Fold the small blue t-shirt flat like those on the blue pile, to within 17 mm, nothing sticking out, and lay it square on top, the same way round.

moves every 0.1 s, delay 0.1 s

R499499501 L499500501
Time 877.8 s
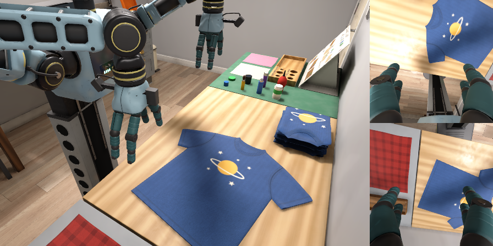C536 R475581348500600500535500594111t519434631i519566631m481566631r481434631e401519330 L521565428500600500466500406112t519566631i519434631m481434631r481566631e508523503

B502501495
B506505482
B513510465
B518514449
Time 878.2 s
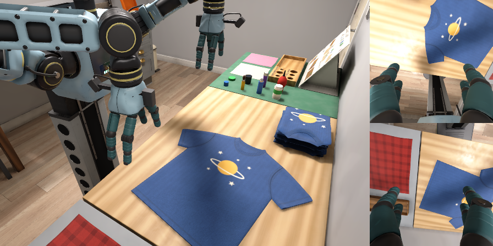C536 R473581346500600500539500592111t519434631i519566631m481566631r481434631e398519332 L522565424500600500461500408112t519566631i519434631m481434631r481566631e514523499

R502500502 B523516438
B525517433
L499499501 B525517433
B522515438
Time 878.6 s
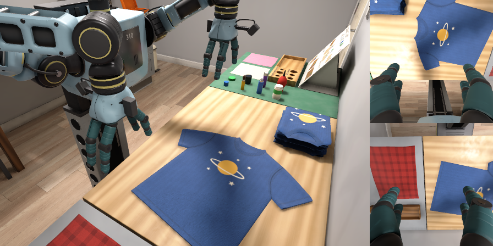C536 R465581339500600500556500583111t519434631i519566631m481566631r481434631e388519339 L529565406500600500444500417112t519566631i519434631m481434631r481566631e534523481

B518513449
B512509464
B506505482
hold
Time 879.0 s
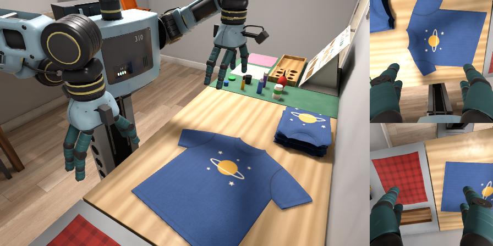C536 R459581335500600500565500576111t519434631i519566631m481566631r481434631e382520345 L530565395500600500435500424112t519566631i519434631m481434631r481566631e543523469

hold
hold
hold
hold
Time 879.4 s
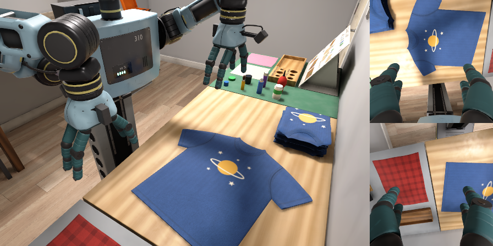C536 R459581336500600500565500576111t519434631i519566631m481566631r481434631e383519344 L529565395500600500435500424112t519566631i519434631m481434631r481566631e543523469

hold
hold
hold
L502501501500504500500
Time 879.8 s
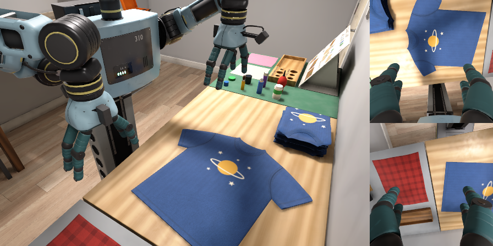C536 R459581336500600500565500576111t519434631i519566631m481566631r481434631e383519344 L530565395500600500435500424112t519566631i519434631m481434631r481566631e543523469

L506504501500508500500
L510506501500512500500
L512508501500515500500
L514508501500517500500
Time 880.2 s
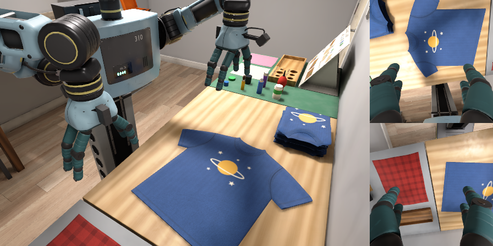C536 R459581336500600500565500576111t519434631i519566631m481566631r481434631e383519344 L531566395500600500429500429112t519566631i519434631m481434631r481566631e544524469

L515509500500518500500
L516510500500520500500
L517510500499521500500
L517511500499523500500
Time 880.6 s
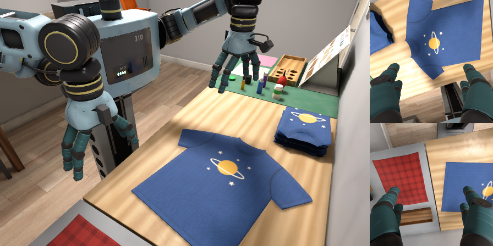C536 R459581336500600500565500576111t519434631i519566631m481566631r481434631e383519344 L536569395500600501417500445112t519566631i519434631m481434631r481566631e545527469

L518511500499523500500
L519512500500524499500
L520512500500525499500
L520513500500526499500
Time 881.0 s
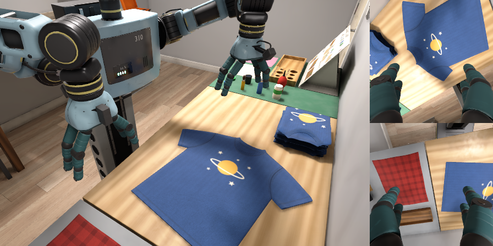C536 R459581336500600500565500576111t519434631i519566631m481566631r481434631e383519344 L542573394500600500405500468112t519566631i519434631m481434631r481566631e547530470

L520513500500526500500
L521513499500526500500
L521513499500526500500
L521513499499526500500e502507498
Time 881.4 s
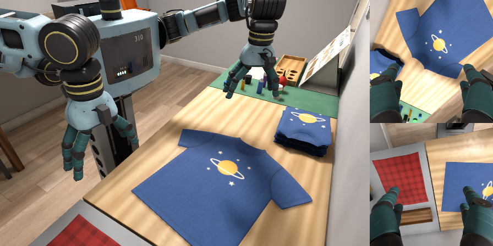C536 R459581336500600500565500576111t519434631i519566631m481566631r481434631e383519344 L549577394500600500400500495112t519566631i519434631m481434631r481566631e549534469

L520513500499526500500
L520512500499526500500
L519512500500525499500
L519512500500524499500
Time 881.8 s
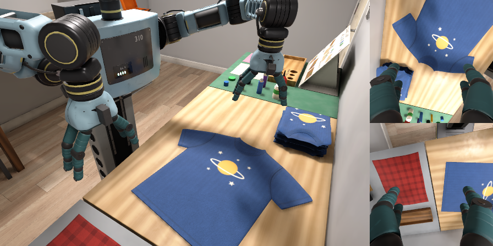C536 R459581336500600500565500576111t519434631i519566631m481566631r481434631e383520345 L555581393500600500403500523112t519566631i519434631m481434631r481566631e549536469

L518512500500523499500
L517511500500522500500
L516510500500521500500
L515509500500520500500
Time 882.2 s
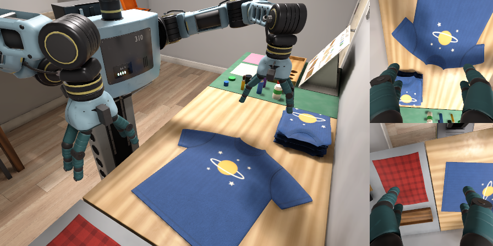C536 R459581336500600500565500576111t519434631i519566631m481566631r481434631e383520345 L561585393500600500412500547112t519566631i519434631m481434631r481566631e550539468

L514508500499518500500
L512508500499516500500
L511507501500513499500
L507504501500509499500
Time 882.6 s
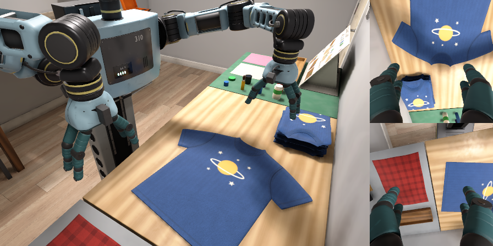C536 R459581336500600500565500576111t519434631i519566631m481566631r481434631e383520345 L565588392500600500422500563112t519566631i519434631m481434631r481566631e550541467

hold
hold
L500500501500501500500
hold
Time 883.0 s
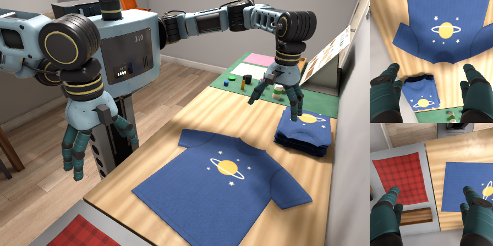C536 R459581336500600500565500576111t519434631i519566631m481566631r481434631e383520345 L567589392500600500426500568112t519566631i519434631m481434631r481566631e550542467

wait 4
L499499502
L499499503
hold
L499499502
hold
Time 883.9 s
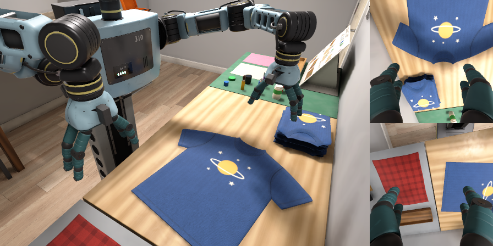C536 R459581336500600500565500576111t519434631i519566631m481566631r481434631e383520345 L567589392500600500427500568112t519566631i519434631m481434631r481566631e550542467

hold
R499499500
R498499496500501499500
R495498488501501496500e492507499
R491497479502502493500e484514499
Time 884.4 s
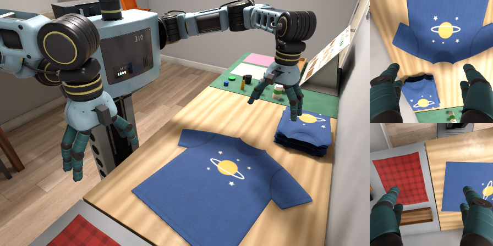C536 R459581335501600500565499576111t519434631i519566631m481566631r481434631e383520344 L567589392500600500427500568112t519566631i519434631m481434631r481566631e550542467

R486498469504503490500e476522499
R481501461506503487500e472532498
R479508456507502484500e470542497
R480518455508499482500e473554494
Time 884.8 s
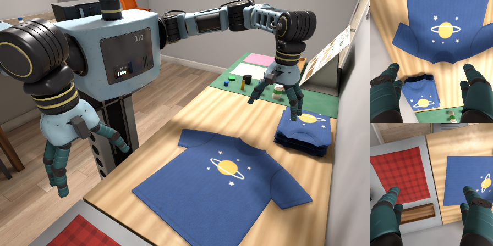C536 R454581323514599506567486573111t519434631i519566631m481566631r481434631e373529344 L567589392500600500427500568112t519566631i519434631m481434631r481566631e550542467

R487530458509495480500e481564490
R498543466510489480500e492572486
R515554477510483480500e507576482
R534561490508476481500e525575478
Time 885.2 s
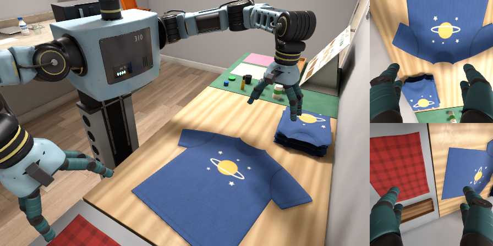C536 R452591311534592519555464576111t519434631i519566631m481566631r481434631e369550340 L566589392500600500427500568112t519566631i519434631m481434631r481566631e550542467

R555562505505469483500e544569475
R573558518501461486500e563557473
R586549530496455489500e579541473
R591538538490451492500e589522476
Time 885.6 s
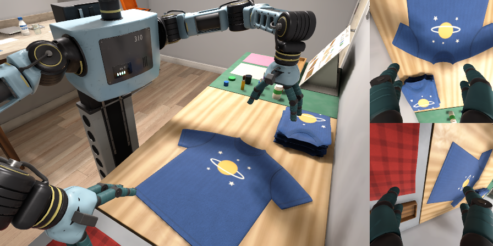C536 R468608313539585536523453585111t519434631i519566631m481566631r481434631e378567335 L566589392500600500427500568112t519566631i519434631m481434631r481566631e550542467

R588527540483450496500e594503481
R580516536478450498500e592487488
R569506528473452501500e586474495
R558498518471456503500e578465502
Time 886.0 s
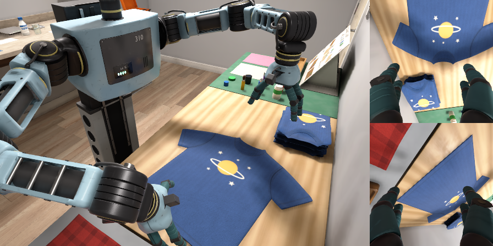C536 R494618324523589540473466590111t519434631i519566631m481566631r481434631e406571328 L567589392500600500427500568112t519566631i519434631m481434631r481566631e550541467

R547491507470461505500e570459507
R537485499471467506500e557460510
R527482493474473506500e545463513
R519482491478480505500e534469512
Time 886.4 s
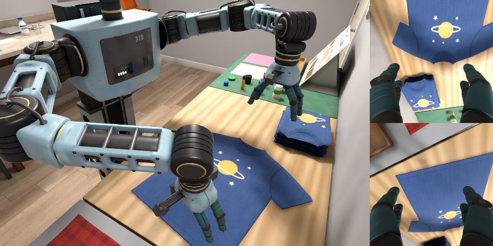C536 R510615326504599514436492576111t519434631i519566631m481566631r481434631e431557330 L567589393500600500427500568112t519566631i519434631m481434631r481566631e550541467

R512485492484486503500e523479509
R507490494490492502500e514486507
hold
hold
